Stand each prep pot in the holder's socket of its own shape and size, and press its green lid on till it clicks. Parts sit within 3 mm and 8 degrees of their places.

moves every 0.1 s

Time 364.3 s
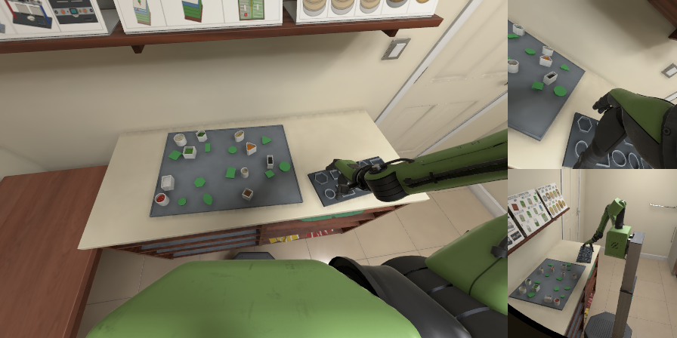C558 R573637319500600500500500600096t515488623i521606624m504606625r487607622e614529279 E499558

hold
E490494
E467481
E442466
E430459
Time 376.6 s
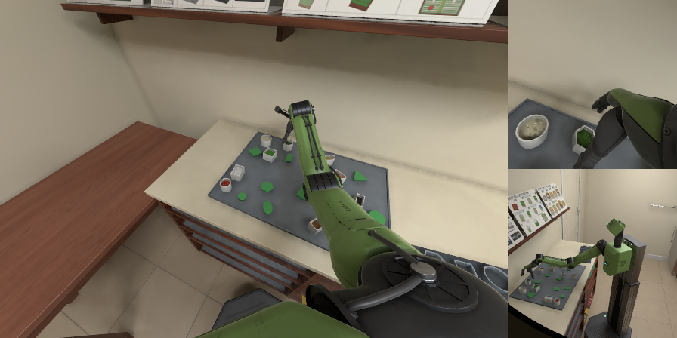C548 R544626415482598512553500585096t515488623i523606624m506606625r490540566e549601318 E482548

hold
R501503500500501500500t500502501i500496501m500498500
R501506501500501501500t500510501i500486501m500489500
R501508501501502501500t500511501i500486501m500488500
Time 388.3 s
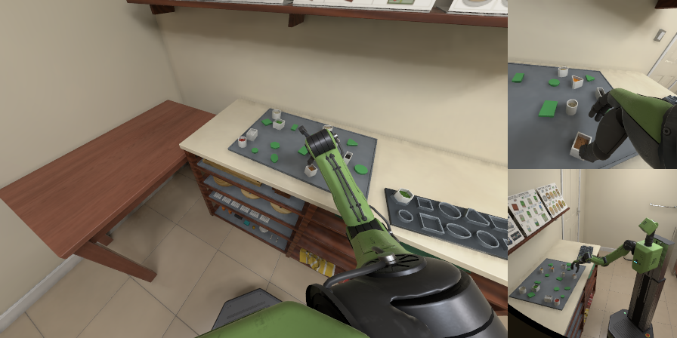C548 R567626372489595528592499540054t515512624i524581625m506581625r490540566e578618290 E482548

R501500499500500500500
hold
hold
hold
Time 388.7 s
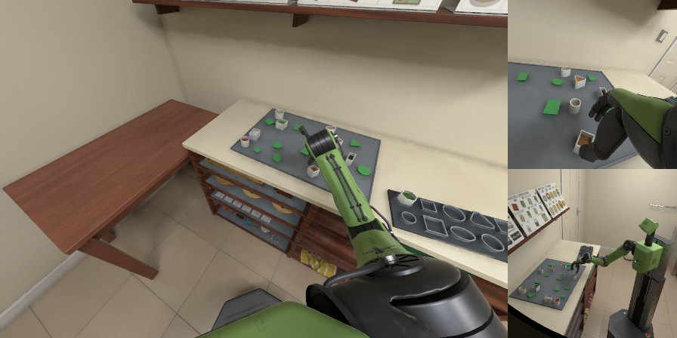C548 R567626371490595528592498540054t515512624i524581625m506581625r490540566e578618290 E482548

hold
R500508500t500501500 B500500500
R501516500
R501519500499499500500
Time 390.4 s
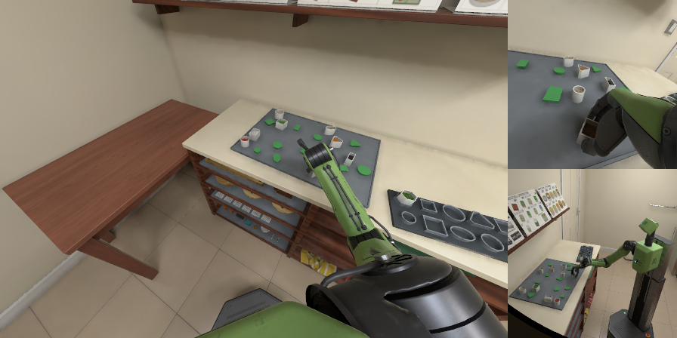C548 R567639372487595527591500542033t515521624i524570625m506570626r490540566e578621284 E482548

R500500500t499500500i500495500m500495500
Rt500504499i500498499m500498499
Rt501513498i499496499m500495498r500501498
R500498500t502521495i499493498m500493497r500500497
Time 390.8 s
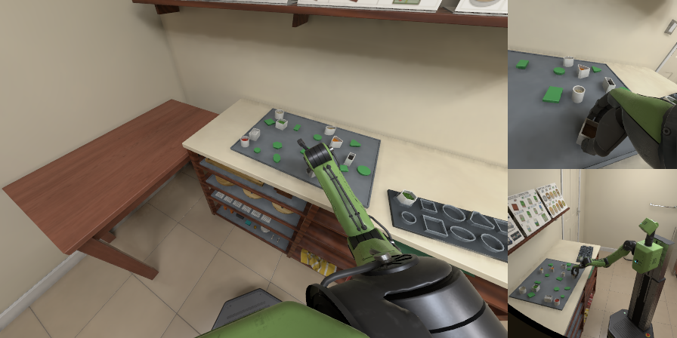C548 R567639372487595527591500542031t515522624i524568625m506568625r490540565e578621284 E482548

R500490500t502521495i499492498m500492497r500500497
R500480500501501499500i499489497m499489496r500500497
R501469502501503499500t501520495r500500497
R504465504500504499500r500500497
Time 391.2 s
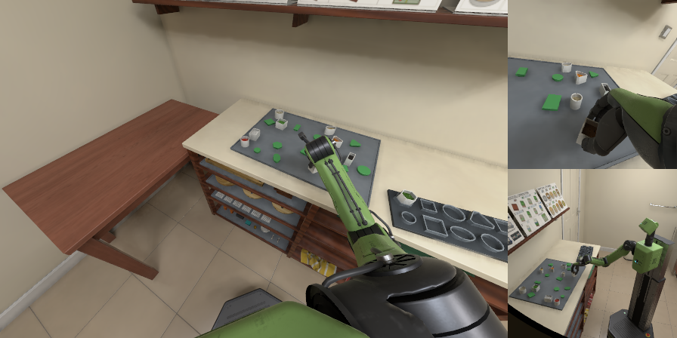C548 R568630372489595528592499540030t515523624i524568625m506568625r490540561e578619287 E482548

R509471509500505499500r500501497
R513482513499505499500
R511492510r500501497
hold
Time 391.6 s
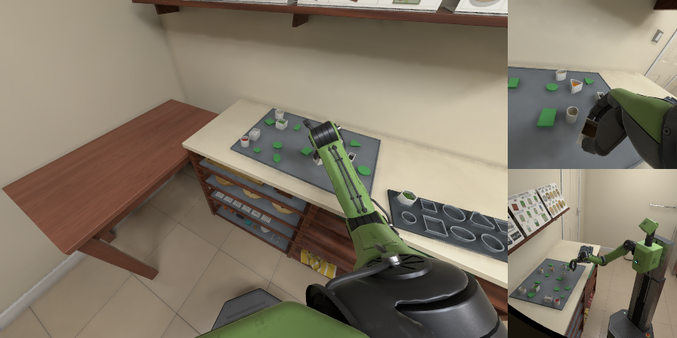C548 R572624376491596527594499535030t515523624i524568625m506568625r490541558e578615294 E482548

hold
R500499499501500500500r500501499
hold
hold
hold
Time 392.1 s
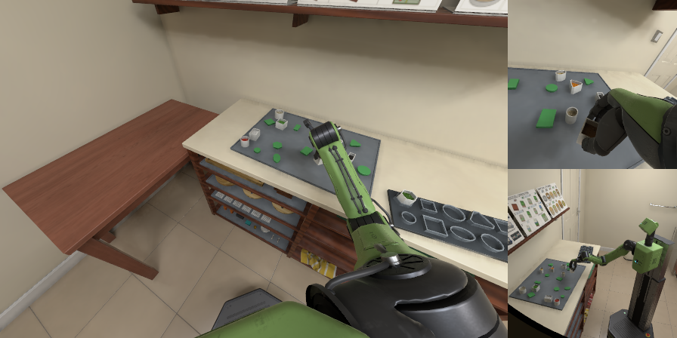C548 R572623376491596528594498535030t515523624i524568625m506568625r490543556e578615294 E482548

B502500494
B507500484
B512500470
B517499458
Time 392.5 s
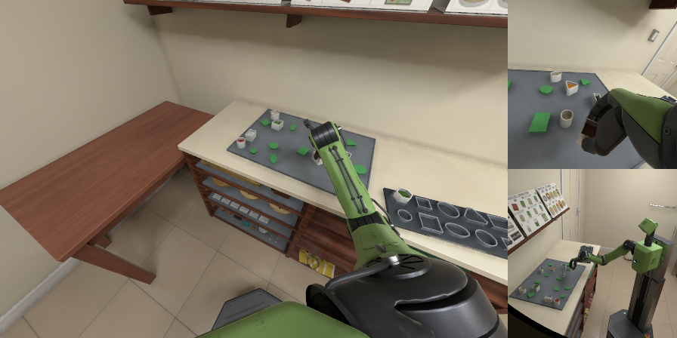C548 R572623376491596528594498535030t515523624i524568625m506568625r490543556e579615294 E482548

B522499447
R501500500500501500500 B526499439
R501500500 B529498431
B531498423
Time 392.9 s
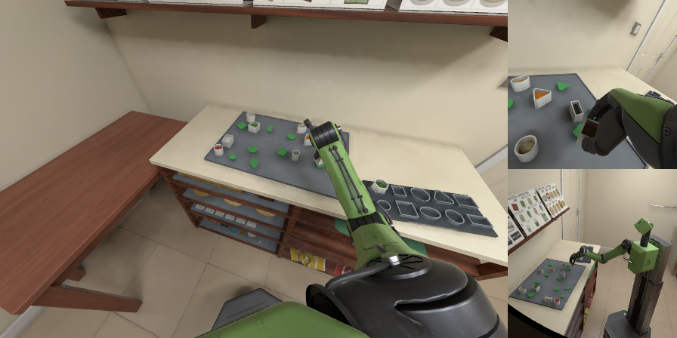C548 R572623376492596528594498534030t515523624i524568625m506568625r490543556e579614294 E482548

B533497419
B534497418
B534497418
B534497420
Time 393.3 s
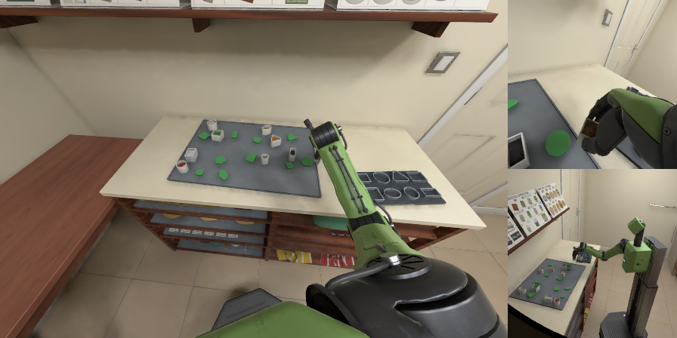C548 R572623376492596528594498534030t515523624i524568625m506568625r490543556e579614294 E482548

B532497423
B530498428
B527498435
B524498444
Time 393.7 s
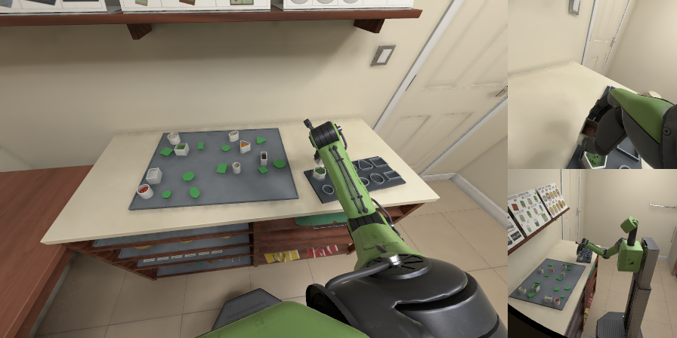C548 R572624376491596528594498534030t515523624i524568625m506568625r490543556e578614294 E482548

B520499453
B515499466
R499499499 B509499477
R499499499 B504499488
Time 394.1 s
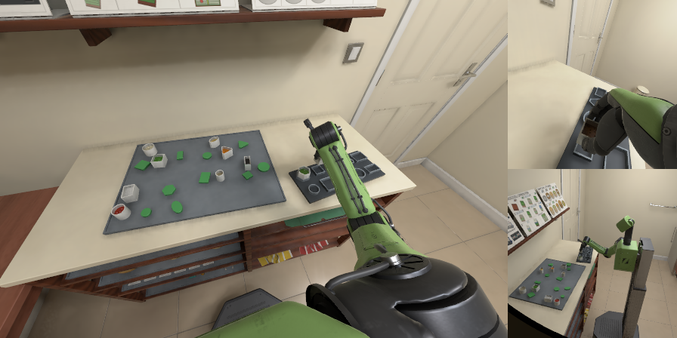C548 R572624376491596528594498534030t515523624i524568625m506568625r490543556e578614294 E482548

R499499499500499500500
hold
hold
hold
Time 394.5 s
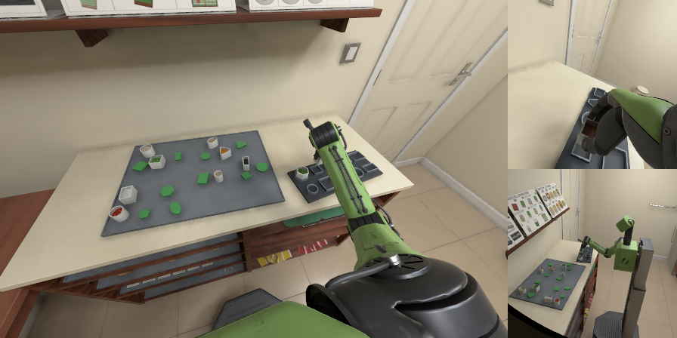C548 R572624376491596528594498535030t515523624i524568625m506568625r490543556e578615294 E482548

R500509499 B500500500
R501518498499500500500
R501522498499499500500
R501519499499499500500
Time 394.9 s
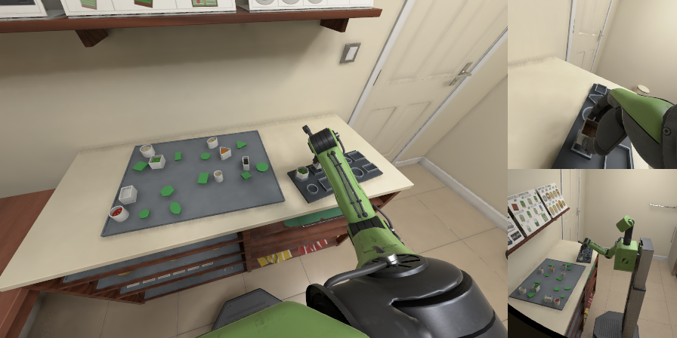C548 R572630375491596527593499536030t515523624i524568625m506568625r490543556e579616291 E482548

R500516500
R499513500500500501500
R499512500
R500512500
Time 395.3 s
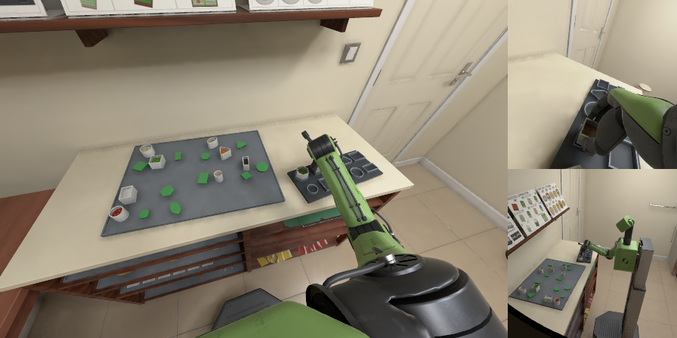C548 R572636375490596527593500536030t515523624i524568625m506568625r490543556e579618289 E482548

R500511500500500501500
R500509500
hold
R500502499
